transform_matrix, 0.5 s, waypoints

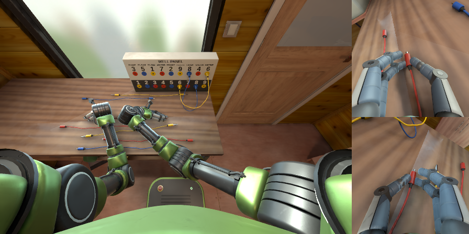R 525 83 17, 16 -82 -55, -83 -42 38, 9, tips 0 -7 145, 12 24 147, -12 14 148. L 523 543 17, 0 84 -54, 89 -25 -38, 9, tips 0 7 145, 12 -24 147, -12 -14 147. Base. Head 0 56. Camera 103 2 639, 56 0 -83, 0 -100 0
right matrix: 0.540 -0.826 0.164 0.525 -0.389 -0.418 -0.821 0.083 0.746 0.379 -0.547 0.017; gripper: 0.009; thumb: 0.000 -0.007 0.145; index: 0.012 0.024 0.147; middle: -0.012 0.014 0.148
left matrix: 0.455 0.890 0.002 0.523 0.480 -0.247 0.841 0.543 0.750 -0.382 -0.540 0.017; gripper: 0.009; thumb: 0.000 0.007 0.145; index: 0.012 -0.024 0.147; middle: -0.012 -0.014 0.147
base: 0.000 0.000 0.000
head: 0.001 0.981

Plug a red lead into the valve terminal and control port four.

right matrix: 0.582 -0.773 0.252 0.514 -0.327 -0.506 -0.798 0.085 0.745 0.382 -0.547 0.042; gripper: 0.000; thumb: 0.000 0.005 0.140; middle: -0.012 -0.008 0.139
left matrix: 0.505 0.859 0.087 0.514 0.433 -0.340 0.835 0.540 0.747 -0.384 -0.543 0.042; gripper: 0.000; thumb: 0.000 -0.004 0.140; middle: -0.012 0.009 0.136
